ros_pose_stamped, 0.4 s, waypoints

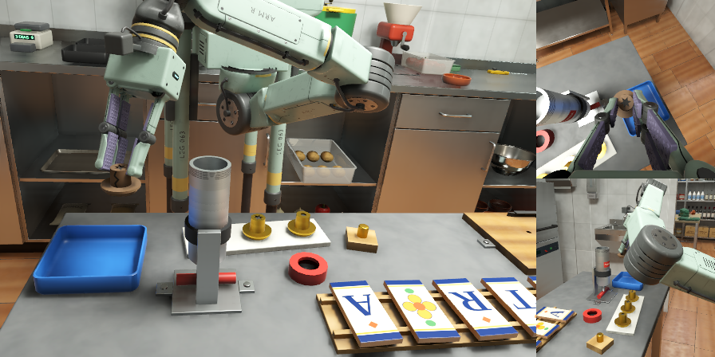R 656 -291 171, 42 -28 -86, -56 -83 0, 23. Camera 1185 -294 386, -85 33 -41, 32 94 9
pose: {position: {x: 0.6558, y: -0.2907, z: 0.1710}, orientation: {x: 0.922, y: -0.282, z: 0.252, w: 0.076}}
gripper: {position: 0.0231}

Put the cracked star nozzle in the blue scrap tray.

pose: {position: {x: 0.6361, y: -0.3228, z: 0.0865}, orientation: {x: 0.912, y: -0.313, z: 0.250, w: 0.085}}
gripper: {position: 0.0173}
